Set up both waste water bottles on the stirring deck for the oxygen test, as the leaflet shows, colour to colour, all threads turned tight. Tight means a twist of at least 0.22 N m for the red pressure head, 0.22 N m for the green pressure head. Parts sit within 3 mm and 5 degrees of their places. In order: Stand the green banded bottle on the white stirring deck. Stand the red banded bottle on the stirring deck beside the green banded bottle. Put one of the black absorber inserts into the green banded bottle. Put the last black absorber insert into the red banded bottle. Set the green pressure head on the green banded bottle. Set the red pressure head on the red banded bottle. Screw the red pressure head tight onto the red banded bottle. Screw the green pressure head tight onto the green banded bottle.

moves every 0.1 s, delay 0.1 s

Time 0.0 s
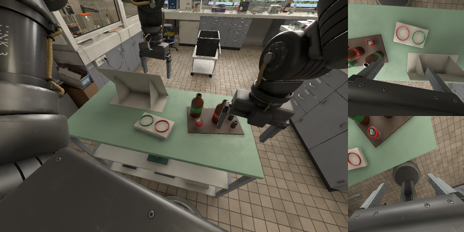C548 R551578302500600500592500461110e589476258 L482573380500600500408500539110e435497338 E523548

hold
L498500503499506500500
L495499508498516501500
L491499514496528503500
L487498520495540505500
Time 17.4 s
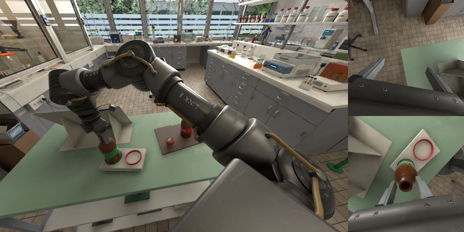C539 R419611344500600500583500444051e480526334 L317572281462592509524500597110e373507221 E461538

hold
R500496500
R500490499
R500484499
R502482500500500500505
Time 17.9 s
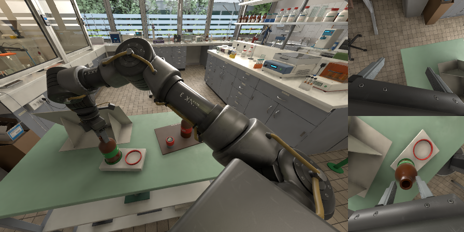C539 R418608344500600500583500444051e480525334 L317572281462592509524500597110e374506221 E461538

R509480504
R518480509500501500500
R532482516500502500500
R545485522500502500500
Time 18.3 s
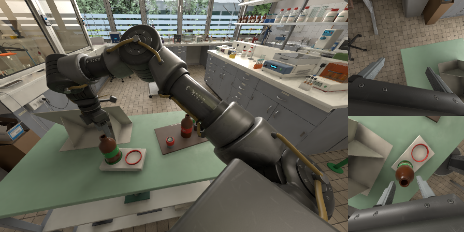C538 R426599348500600500582500443056e488517338 L317573281462592509524500597110e374507222 E461538

R551488524499502500500
R553492525499503500500
R552494525500503500500
R551496524500502499500
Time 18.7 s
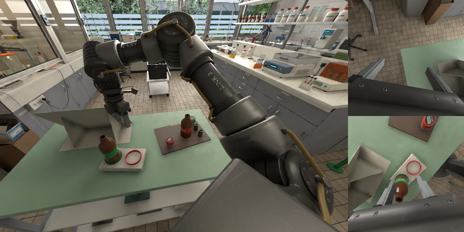C539 R445596357499600500580500441056e503513348 L317572281462592509524500597110e373507221 E461538

R552497524500502499500
R552499524500502499500
R553500525500503500500
R553500525
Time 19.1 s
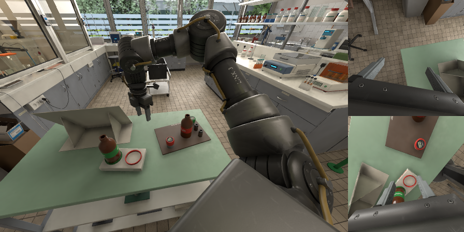C539 R470595369500600500578500438056e530511358 L317572281462592509524500597110e373507221 E461538

R553501525500502500500
R551503524500503499500
R552504525500503499500e543503503
R551505524500502499500
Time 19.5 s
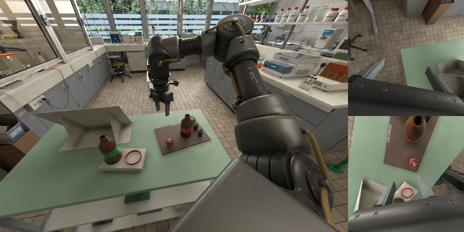C539 R489596378500600500576500435056e545513361 L316572281462592509524500597110e373507221 E461538

R552507524500502500500
R551509524500502500500
R548512523500503500500
R541514520
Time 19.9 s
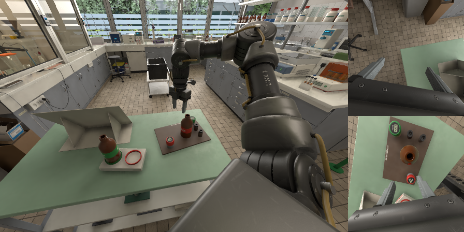C539 R513600390499600500574500432056e567518361 L316572281462592509524500597110e373507221 E461538

R528515513500502499500
R516514508
R507510503
R502505501
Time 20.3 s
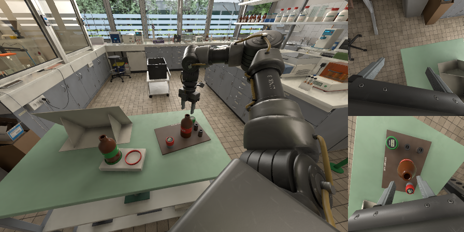C539 R522605394500600499573500431056e572522362 L317572281462592509524500597110e373506221 E461538

hold
hold
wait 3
R499499499
hold
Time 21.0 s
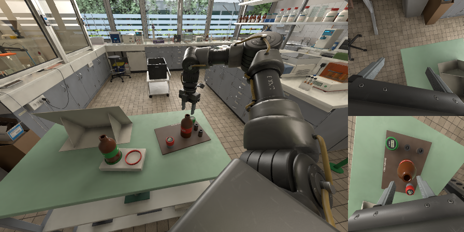C539 R522606394500600500573500431056e572522362 L317572281462592509524500597110e373506221 E461538

hold
R500500500
hold
R500501500
R500507499
R501515498
R501522498
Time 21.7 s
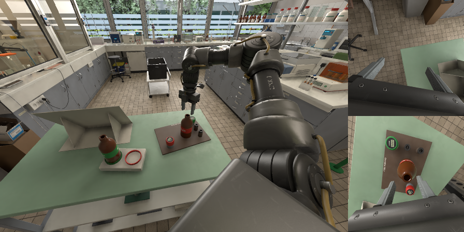C539 R522608393500600500573500431056e573524363 L317572281462592509524500597110e373506221 E461538

R501525499501501500489e500510504
R500520499e499507503
R500512499500500500500
R500505499
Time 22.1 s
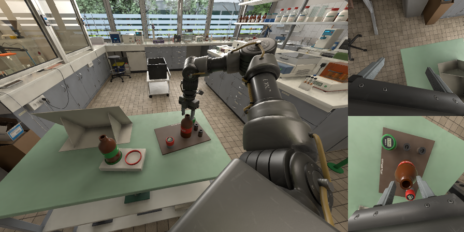C539 R522616393500600500572500431048e572527364 L317572281462592509524500597110e373506221 E461538

hold
R500500500
R500500500500500500473
hold
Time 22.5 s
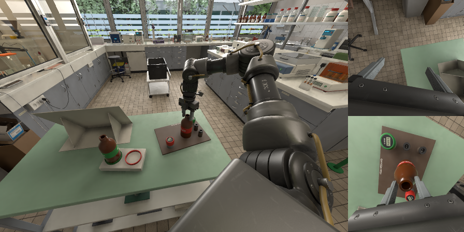C539 R522618393500600500572500431039e572528364 L317572281462592509524500597110e373507221 E461538

hold
hold
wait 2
R500493500
R500486500
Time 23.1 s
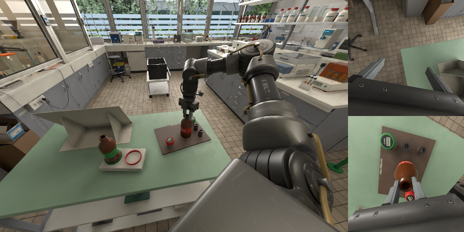C539 R522618393500600500572500431031e572528364 L317572281462592509524500597110e373507221 E461538

R499476500
R499466499
R499460499
R499460499
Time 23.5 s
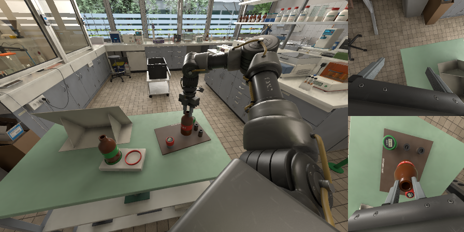C539 R522608393500600499572499431031e572522362 L317572281462592509524500597110e373506221 E461538

R495466496
R489472493
R478476486e486483495
R467478478e480482495
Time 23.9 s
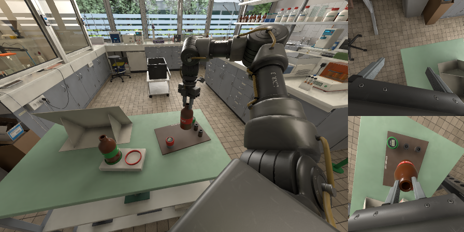C539 R520596391500600500572500431031e571517360 L316572281462592509524500597110e373506221 E461538

R458482472e473483496
R453486469e467479494
R451491468e463481493
R452494468e462486494
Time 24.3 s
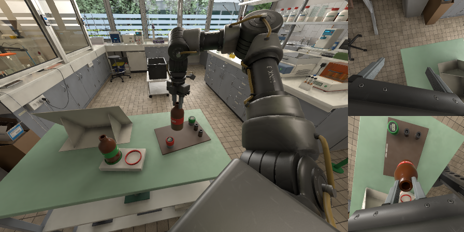C539 R504589381500600500572500431031e560510358 L317572281462592509524500597110e373506221 E461539

R452498468e460492496
R452500469e459494496
R452501469e457497494
R452503469e456499493
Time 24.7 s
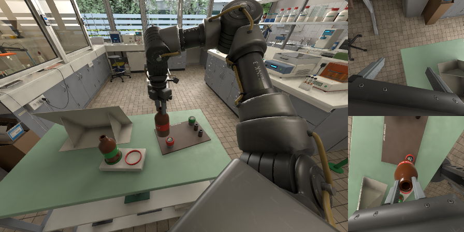C539 R483589368500600500572500431031e543506356 L317572281462592509524500597110e373506221 E461538

R452506469e455502492
R453508470e455504490
R455512471e455507489
R459515473e458509489
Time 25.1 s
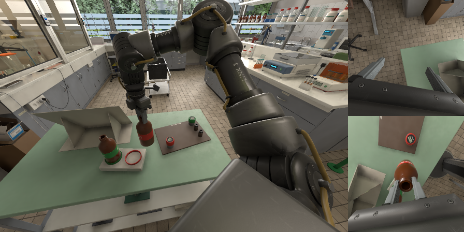C539 R463592355500600500572500431031e523506353 L317572281462592509524500597110e374506221 E461538

R467517477e465511491
R476518483
R486516490
R494513496
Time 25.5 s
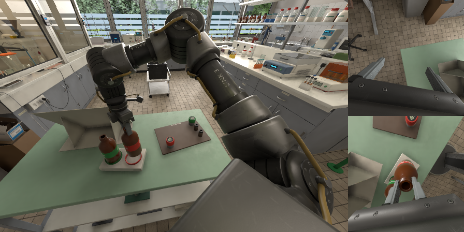C539 R448600345500600500572500431031e508512349 L317573281462592509524500597110e374506221 E461538

R499507499
hold
R501498499
hold
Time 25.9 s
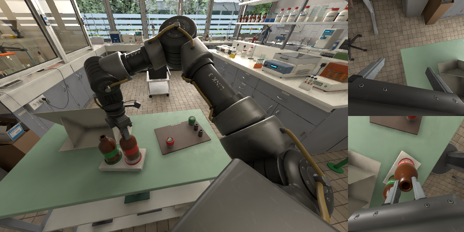C539 R446605344500600500572500431031e505515349 L317572281462592509524500597110e374506221 E461538

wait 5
R501497499
hold
hold
R500501499
R500505499
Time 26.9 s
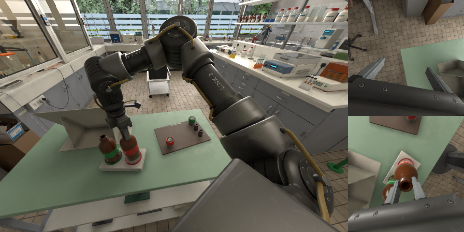C539 R446605344500600500572500431031e505515349 L317572281462592509524500597110e374506221 E461538

R500508498
R500508499
R501507499
R501505499
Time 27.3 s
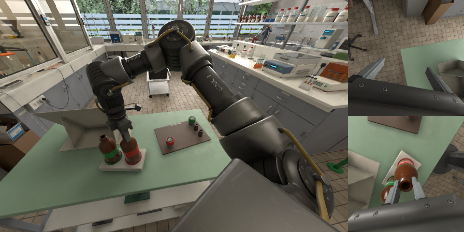C539 R446609344500600500572500431031e504518351 L317572281462592509524500597110e374506221 E461538

R501503499
R501502500
R500500500
hold
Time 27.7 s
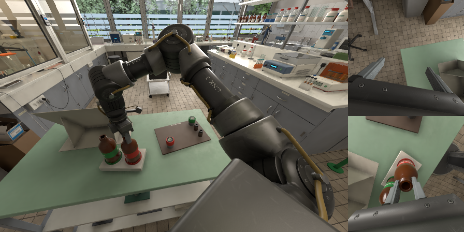C539 R446611343500600500572500431031e504519351 L317572281462592509524500597110e374506221 E461538

hold
hold
R501498500
R501499500500500500520
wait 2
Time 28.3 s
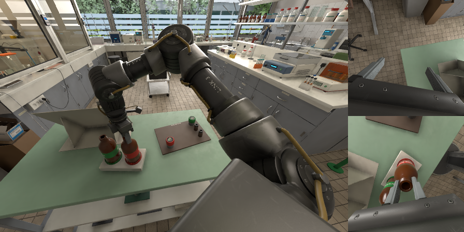C539 R446611344500600500572500431031e504519351 L317572281462592509524500597110e374506221 E461538

hold
hold
hold
hold
hold
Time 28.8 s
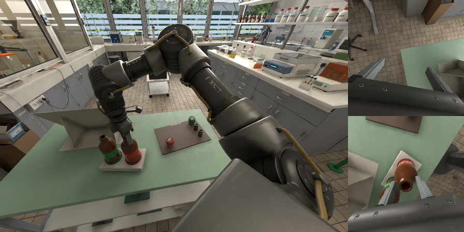C539 R446611344500600500572500431051e504519351 L317572281462592509524500597110e373506221 E461538

hold
R500496500
R500490500
R500484499
R501481500500500500497
R507482503
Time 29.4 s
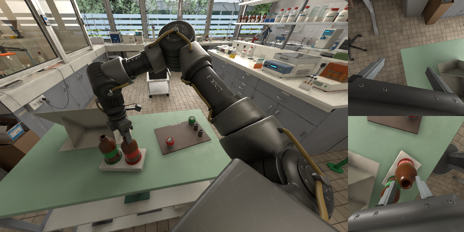C539 R446606344500600500572500431051e505515350 L317572281462592509524500597110e374506221 E461538

R516486507500501500500
R529491513
R540497518500502500500
R547502522500503500500
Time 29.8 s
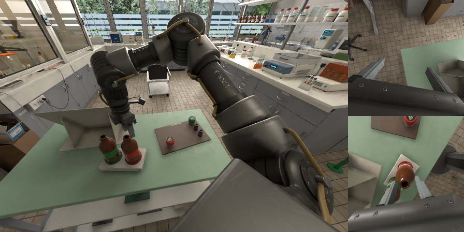C539 R455601348500600500571500430048e517512354 L317572281462592509524500597110e374506222 E461538

R549506522
R549509522500502500500
R547510521500502500500
R547511521500502500500
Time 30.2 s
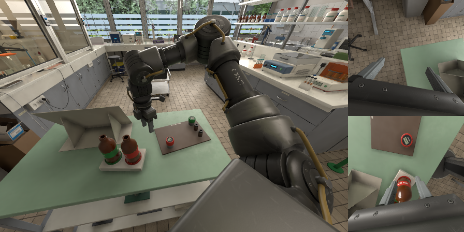C539 R473604356500600500569500428048e531514360 L317572281462592509524500597110e373506221 E461538

R548512522500502499500
R547513522500503499500
R547514522
R547515521500502500500e544513502
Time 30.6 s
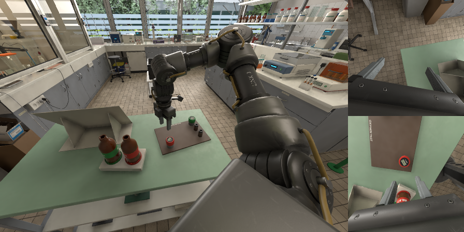C539 R495609366500600500566500425048e556521365 L317572281462592509524500597110e373506221 E461538

R548515521500503500500e543513499
R546516521
R546517521500502500500
R546518521500502499500
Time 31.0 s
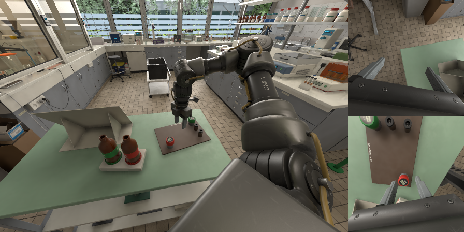C539 R512615374499600500564500423048e570526364 L317572281462592509524500597110e373507221 E461538

R545519521500503499500
R545521521
R543523519501502500500
R538523517501502500500
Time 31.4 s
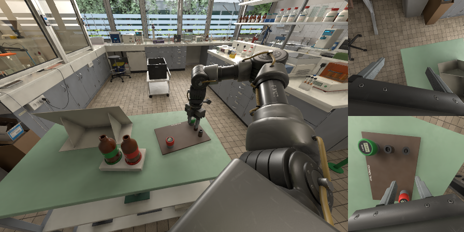C539 R534625384500600499561500421048e589537361 L317572281462592509524500597110e373507221 E461538

R533523515501503500500
R522520510
R512517505500501499500e505514500
R504510502e502511501
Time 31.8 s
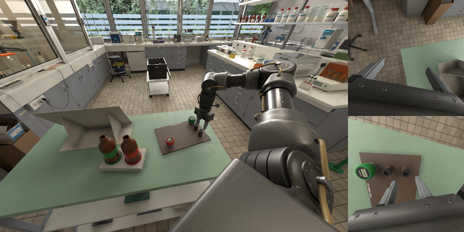C539 R546633389499600500559501419048e594543359 L316572281462592509524500597110e373507221 E461538

R501504501e500507501
hold
hold
hold
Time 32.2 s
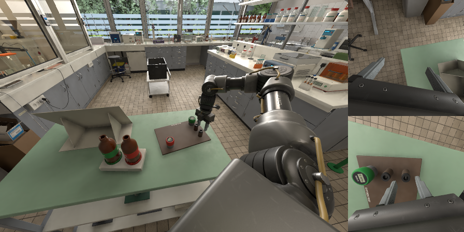C539 R547636390500600500559500419048e595546360 L317572281462592509524500597110e373507221 E461538

hold
R499500500
hold
R499500500
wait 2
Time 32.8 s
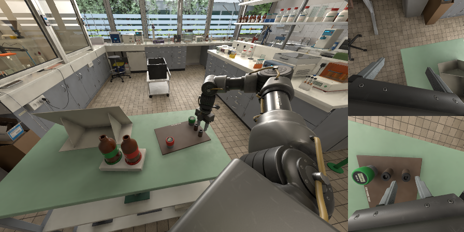C539 R547636390500600500559500419048e595546360 L317572281462592509524500597110e373507221 E461538

hold
R500506500
R499511500
R499516499
R499517500500500500492
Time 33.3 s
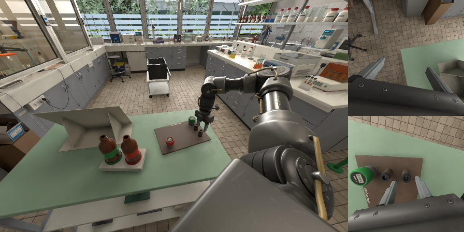C539 R546639390500600500559500419048e593547361 L317572281462592509524500597110e373507221 E461538

R500514500e501509501
R500509500e503510500
Re501506500
R500501500
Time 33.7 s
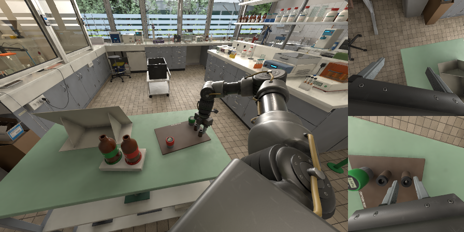C539 R546644390500600500559500419040e593550361 L317572281462592509524500597110e373506221 E461539

R500500500
R500500500500500500473
hold
hold
